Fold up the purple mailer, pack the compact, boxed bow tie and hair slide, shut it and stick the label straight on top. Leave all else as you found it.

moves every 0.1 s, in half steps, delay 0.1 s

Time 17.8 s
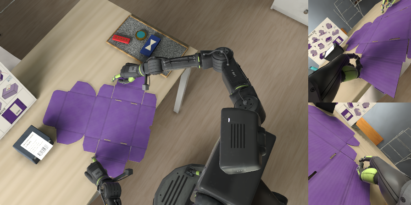C565 R486886452483599504404483520000t532578594i529610621m505540564r490537559l478538555e592825449 L460884341490599514561517422000t532422594i529390621m505460564r490462559l478463555e495832240

R502498498
R502500498
hold
R500502500
hold
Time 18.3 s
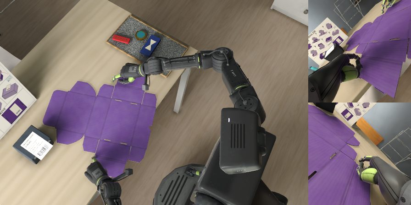C565 R486887452483599504404483520000t532578594i529610621m505540564r490537559l478538555e592825449 L460884341490599514561517422000t532422594i529390621m505460564r490462559l478463555e495832240

R502502498
R502502498
hold
hold
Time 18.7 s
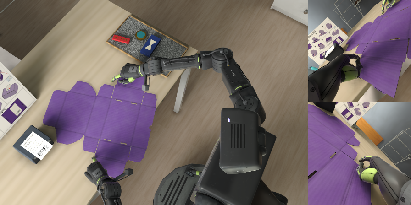C565 R486887452483598504404483520000t532578594i529611621m505540564r490537559l478538555e592826449 L460884341490599514561517422000t532422594i529390621m505460564r490462559l478463555e495832240

Ri500499501
hold
R502502498i499498501
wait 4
Ri500497501
hold
hold
R514502497
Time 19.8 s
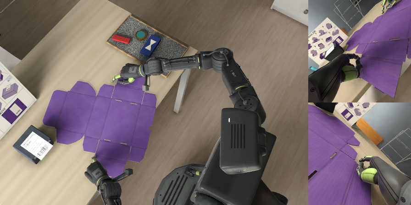C565 R486887451482598504404482520000t532578594i528611621m505540564r490537559l478538555e592826448 L460884341490599514561517422000t532422594i529390621m505460564r490462559l478463555e495832240

R537502492
R555500487i500496501
R561500483
R561502481
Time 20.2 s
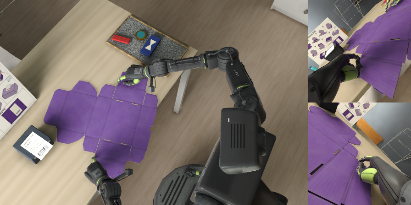C565 R493887450482598504404482520000t532578594i529611621m505540564r490537559l478538555e598825450 L460884341490599514561517422000t532422594i529390621m505460564r490462559l478463555e495832240

R559502479
R559502479i500496502
R557500477i500495502
R557502475
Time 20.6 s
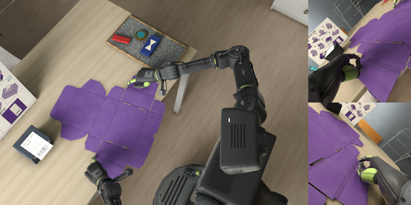C565 R505888446482598504404482520000t532578594i529611621m505540564r490537559l478538555e609823450 L460884341490599514561517422000t532422594i529390621m505460564r490462559l478463555e495832240

R556502471
R556502471500500498500i500495502
R556502469
R544502474i500494502
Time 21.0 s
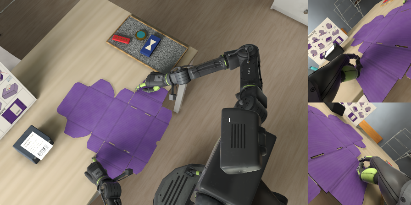C565 R517887440482598504404482521000t532578594i529611621m505540564r490537559l478538555e619820450 L460884341490599514561517422000t532422594i529390621m505460564r490462559l478463555e495832240

R523502485
hold
hold
hold
hold
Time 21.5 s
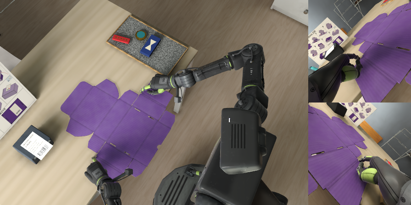C565 R521887438482598504404482521000t532578594i529610621m505540564r490537559l478538555e623819450 L460884341490599514561517422000t532422594i529390621m505460564r490462559l478463555e495832240

Re504516494
Re509528488
Ri500495502e511532487 Li500501501
R502502498e509532486
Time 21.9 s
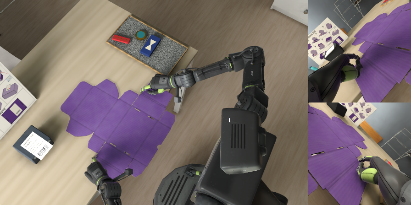C565 R521887438482598504404482521000t532578594i529610621m505540564r490537559l478538555e624821449 L460884341490599514561517422000t532422594i529390621m505460564r490462559l478463555e495832240

Re509534484
Re509536482 Li501500500
Re509540478 Li500501500
R502502498e509542476
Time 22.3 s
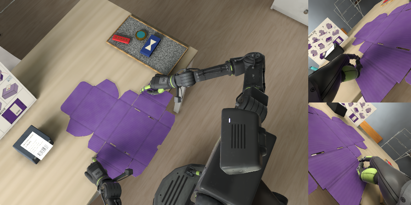C565 R521887438482598503404482521000t532578594i529609622m505540564r490537559l478538555e626828446 L460884341490599514561517422000t532422594i529390622m505460564r490462559l478463555e495832240

Re508546472 Li500501500
R500500500502498498500e506546472 L502496500
R491488518500492500500e497524486 L510474507500502500500
R478472535500484504500e485492509 L523448515500506500500
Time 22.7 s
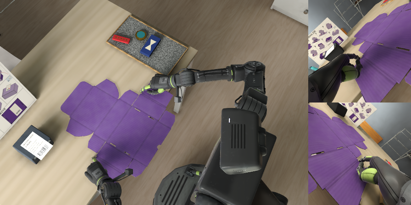C565 R520887438482598503404482520000t532578594i529609622m505540564r490537559l478538555e628837440 L460884341490599514561517422000t532422594i529390621m505460564r490462559l478463555e494832240

R472476540499476510500i500499500 L551456525502510502500
R474494533497470512500i500503499 L576484530502512502500
R478504529497468514500i500505498 L590500533504514502500
R478504531497468516500 L590500533504514502500e503524520
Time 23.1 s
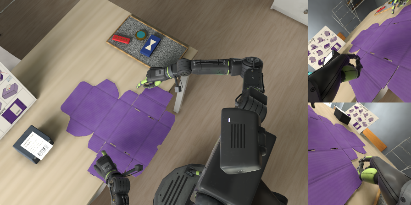C565 R515885446476597498403476502000t532578594i529607622m505540564r490537559l478538555e625833443 L472877346490598515555518418000t532422594i529391622m505460564r490462559l478463555e494832242

R478504531497468516500 L590500533502514500500
R476504529497466514500 L590500533502514500500
R476504529499466516500 L590500533504514502500
R476506527499466516500 L590500531504514502500
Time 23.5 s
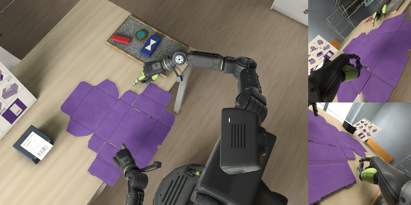C565 R509886452467594488408466480000t532578594i529610621m505540564r490537559l478538555e618836444 L491878354491598518546521413000t532422594i529391622m505460564r490462559l478463555e495839247

R478506527499466516500 L590500531504514500500
R476506527499466514500 L586504531502514500500
R476508527499468514500 L565518524502512502500
R478508527497470512500 L539532512
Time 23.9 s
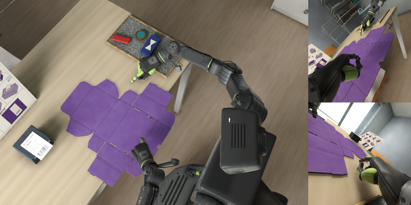C565 R504888458461589478421455459000t532578594i529610621m505540564r490537559l478538555e603843441 L510879361492597521537523410000t532422594i529391622m505460564r490462559l478463555e498847255

R485504515500480508500 L520536503
L508528498e506506496
R504498500502498500500 L502522498
R504498500500500500500 L500520498500502500500
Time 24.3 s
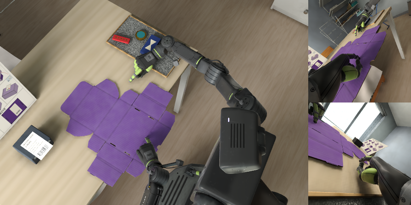C565 R501889460459587472429451450000t532578594i529610621m505540564r490537559l478538555e588841440 L513885363491597522535524409000t532422594i529390621m505460564r490462559l478463555e501852257

L500518498
L500514498
hold
L502504498i500501500
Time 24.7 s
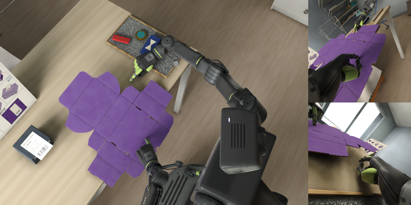C565 R501889461459587472429450450000t532578594i529610621m505540564r490537559l478538555e587841440 L513889363492597522534524409000t532422594i529389621m505460564r490462559l478463555e502852256

L500500498
hold
hold
R489496479
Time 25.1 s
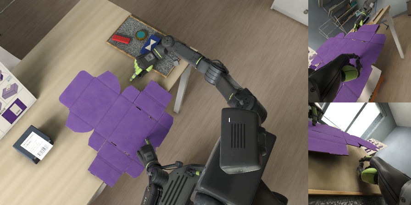C565 R501889461459587472429451450000t532578594i529610621m505540564r490537559l478538555e587841440 L513889363492597522534524409000t532422594i529389621m505460564r490462559l478463555e502852256

R473496454500498500500 Li500502501
R459498440500496500500
R453500441498494502500
R453500443498492502500e467504486 Li499502501
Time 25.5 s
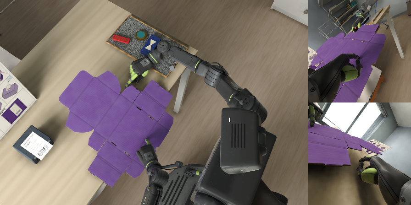C565 R495889452460587471430450449000t532578594i529610621m505540564r490537559l478538555e587843438 L513889363492597522534524409000t532422594i529389621m505460564r490462559l478463555e502852256

R453500443498490504500e465502486
R451498443500492504500
R453500445498492502500 Li499502501
R466498460
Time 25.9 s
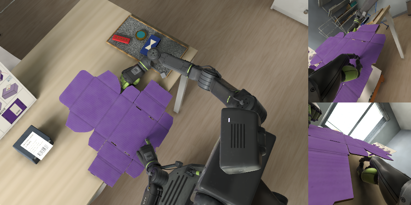C565 R484890440460586467434448445000t532578594i529610621m505540564r490537559l478538555e580844434 L513889363492597522534524409000t532422594i529390621m505460564r490462559l478463555e502852256

R487498481
Li499503501
L502500498
hold
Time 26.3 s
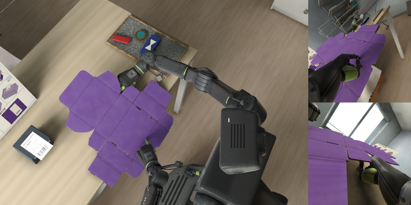C565 R481890436461585466435448444000t532578594i529610621m505540564r490537559l478538555e576845432 L513889363492597522534524409000t532422594i529390621m505460564r490462559l478463555e502852256

L500492498
L500482498
L500476500
L500472500i500499499
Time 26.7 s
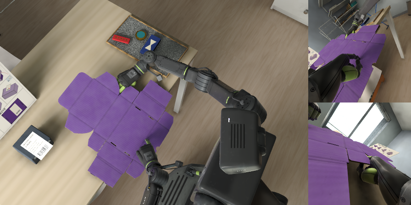C565 R481890436461585466435448445000t532578594i529610621m505540564r490537559l478538555e576845433 L513887362492597522534524409000t532422594i528392622m505460564r490462559l478463555e502852256

L489462509500498500500i501498499
L475452525502494500500
L465460544504486502500
L463480560506476502500
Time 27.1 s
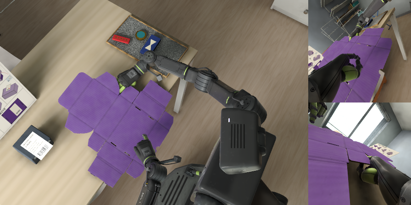C565 R481890436461585466435448445000t532578594i529610621m505540564r490537559l478538555e576845433 L509879366491597523537525410000t532422594i529391621m505460564r490462559l478463555e499850260

L464494568506470504500e510524579
L466498570506470504500
L473510555506476504500
Ri500500501 L484530529504486502500
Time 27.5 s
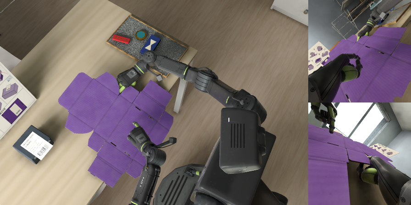C565 R481890436461585466435448445000t532578594i529610621m505540564r490537559l478538555e576845433 L501878381484596524554529421000t532422594i529391621m505460564r490462559l478463555e500855275

L494536508502494502500
L500528500
Ri500501499 L502526496
R500496498500498502500i500502499 L500528496
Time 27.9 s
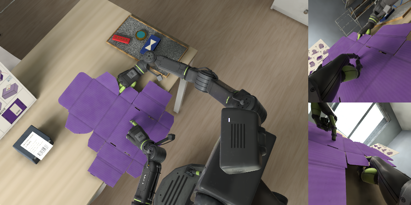C565 R481890436461585466435448445000t532578594i528609623m505540564r490537559l478538555e576845432 L500884384482595525557531424000t532422594i529388620m505460564r490462559l478463555e504858279

Ri500504498 L500524496
Ri500502499
Ri501502499 Li500504502
hold
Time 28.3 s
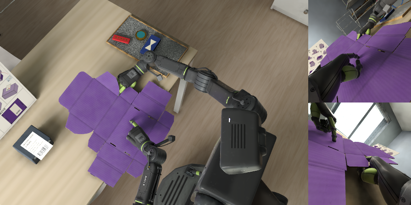C565 R481890436460585466436448444000t532578594i528608622m505540564r490537559l478538555e576844432 L500885384481594527557533425000t532422594i529385619m505460564r490462559l478463555e505859277

L500514498i500505503
Ri501503498 L500516498i500506503
L500518498i500508503
R500496498 Li501509504
Li501510504
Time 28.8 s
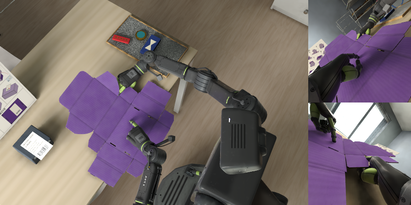C565 R481890436460585466436448444000t532578594i529608622m505540564r490537559l478538555e575844432 L499886384481594527557533425000t532422594i528385619m505460564r490462559l478463555e505859277

Li501511504
Ri500504498 Li501513504
hold
L502516494i501513505
L502518494
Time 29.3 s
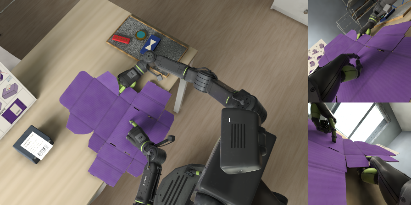C565 R481890436460585466436447444000t532578594i529609621m505540564r490537559l478538555e576844432 L499886384481594528557534425000t532422594i529386620m505460564r490462559l478463555e505859277

L502520494i500513505
Li500515505
hold
hold
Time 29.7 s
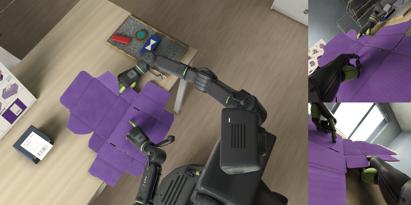C565 R481890436460585466436447444000t532578594i529609621m505540564r490537559l478538555e576844432 L499886384480594528557534425000t532422594i529386620m505460564r490462559l478463555e505859277

R494482502500486500500 Li500516505
R488468501498474502500 Li500517505
R494454496496470504500
R509446486496472502500 Li500519506
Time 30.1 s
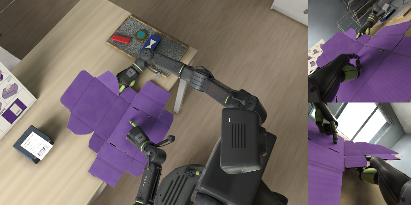C565 R480887436463585462442447438000t532578594i529609621m505540564r490537559l478538555e568839432 L499886384480594528557534425000t532422594i529386620m505460564r490462559l478463555e505859277

R523448479496472502500
R534458474498470500500i500502500 Li499516504
R538472468502470498500
R540486462506472496500i501501500
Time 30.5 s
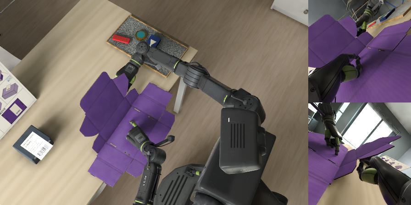C565 R484878433470583452457444429000t532578594i528612620m505540564r490537559l478538555e563834432 L499886384481594528557534425000t532422594i530391622m505460564r490462559l478463555e505859277

R544504462510482493500 Li498514504
R544514462517492491500i502500500e569532518 Li498513504
R546516463521500489500i502499500e581528523
R546516463525504489500t501500501i503498501e581520521
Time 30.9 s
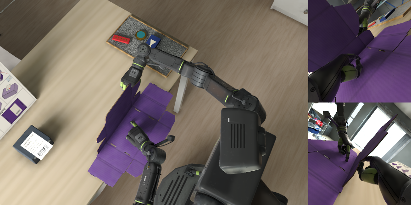C565 R493877426480587456465451420000t532578593i527613620m505540564r490537559l478538555e573838435 L499886384481594528557533425000t532422594i530392622m505460564r490462559l478463555e505859277

R534512474518504493500 Li498513503
R515506487i503496501
R502502496i503498501 Li498512503
Ri503498501
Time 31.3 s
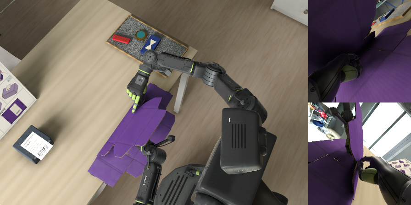C565 R500880421484593467460463416000t533578594i528612621m505540564r490537559l478538555e584841438 L499886384481594527557533425000t532422594i529391622m505460564r490462559l478463555e505859277

Ri502497501
R506500494502502500500i502498500
R513500491502504498500i501498500
R512502493i501497501 Li499511503
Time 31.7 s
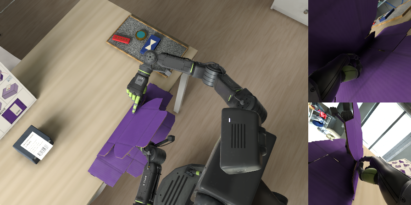C565 R500880421484593467460463416000t533578594i529611621m505540564r490537559l478538555e585841438 L499886384481594527557533425000t532422594i529391622m505460564r490462559l478463555e505859277

R508500496 Lr500500499
R492496508494496504500i503496501
R475490521483492509500i504496501 Li499511504r500501499
R468486534481494511500
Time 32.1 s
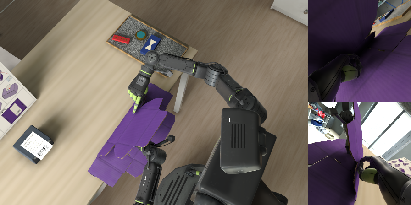C565 R500880421483592465459461417000t533578594i529610621m505540564r490537559l478538555e586842438 L499886384481594527557533425000t532422594i529391621m505460564r490462559l478463555e505859277

R474488541485498509500
R493498548492504506500
R513510553498508502500i500499501
R523516557502512500500 Lr500499500
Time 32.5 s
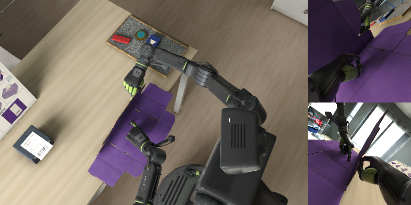C565 R495878429478586454463449422000t533578594i530608622m505540564r490537559l478538555e575839436 L499886384481594527557533425000t532422594i529391622m505460564r490463558l478463555e505859277

R523514559504512498500i499500500
R523508559504514498500i499501500
R523502559504518498500 Li499511503
R525498559504520496500i500502499
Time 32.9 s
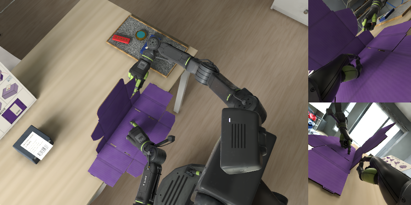C565 R500881442475587458455451425000t533578594i529608622m505540564r490537559l478538555e576837438 L499886384481594527557533425000t532422594i529390622m505460564r490462558l478463555e505859277

R527494558506520496500 L502514494
R539474550510520493500e567490528 L502498492
R556450541515520487500i499501500e600484536 L505480488494500496500
R558438507517516485500e612480530 L511468475499504490500
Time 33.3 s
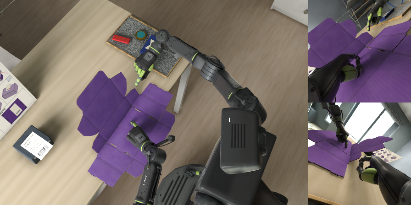C565 R506880455472590466443456431000t533578594i529609621m505540564r490537559l478538555e585835443 L499886384481595527557533424000t532422594i529391622m505460564r490462558l478463555e505859278

R550436467517512487500 L514466459503508482500i499506501
R544436438515508487500 L515468447507510478500i501493498e480476437
R542436426513508485500 L518472437511510475500i501490497e484470421
R543436420513508485500 L518474435514512471500i501490497e489466411
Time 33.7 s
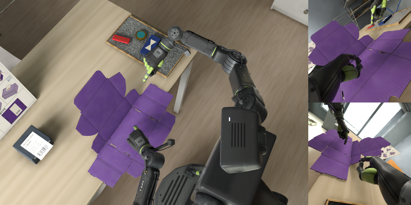C565 R517867452479596480432471433000t533578594i528610622m505540564r490537559l478538555e608830448 L503880377493595529556528422000t532422594i528401624m505460564r490462558l478463555e502856269

R545436418515508485500 L520476433512512469500i500495498
R538448434511508487500 L517480447509510476500
R520472465504504492500 L510486472507506488500i500499500
R505492490 L502496492502502496500
